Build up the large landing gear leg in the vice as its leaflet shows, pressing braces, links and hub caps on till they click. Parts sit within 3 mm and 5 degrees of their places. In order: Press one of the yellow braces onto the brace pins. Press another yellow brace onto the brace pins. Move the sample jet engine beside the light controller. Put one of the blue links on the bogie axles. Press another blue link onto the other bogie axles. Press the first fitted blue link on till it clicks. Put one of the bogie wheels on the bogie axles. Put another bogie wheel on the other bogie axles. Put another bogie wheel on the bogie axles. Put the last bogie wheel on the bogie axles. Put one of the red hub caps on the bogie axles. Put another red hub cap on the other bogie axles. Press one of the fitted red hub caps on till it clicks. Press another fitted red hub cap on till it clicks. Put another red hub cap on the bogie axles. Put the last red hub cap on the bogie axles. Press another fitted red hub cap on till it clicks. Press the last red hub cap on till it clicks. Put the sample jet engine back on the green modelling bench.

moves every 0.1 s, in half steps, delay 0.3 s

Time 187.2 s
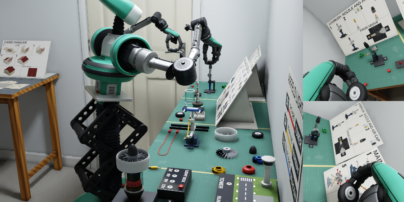C518 R573594709500600499581501559041t516518624i524575626m506573625r490542556l478541551e530589625 L532594811500600501401500489041t514482624i524426625m507426625r490457556l478458551e439580846

B471471459
B476476466
B482482474
B489488483
B496494492
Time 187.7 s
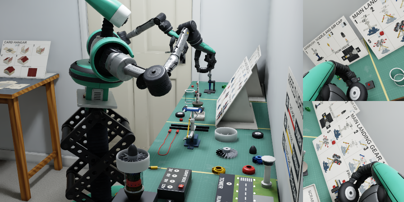C518 R557594663500600500590500544041t516518624i524575626m506573625r490542556l478541551e501589588 L536594770500600501400500507041t514482624i524426625m507426625r490457556l478458551e451580821

B498494493
Lt502485498 B495488487
B491479477
B488470468
Rt500515497i498491498r500501499 B486463461
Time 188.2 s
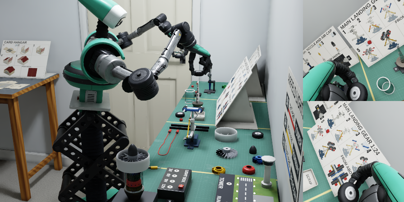C518 R551594649500600500592500538041t516518624i524575626m506573625r490542556l478541551e491590577 L536594757500600501401500513041t514482624i524426625m507426625r490457556l478458551e455580813

B484459455
B482456450
B481454449
B481454449
B481455450
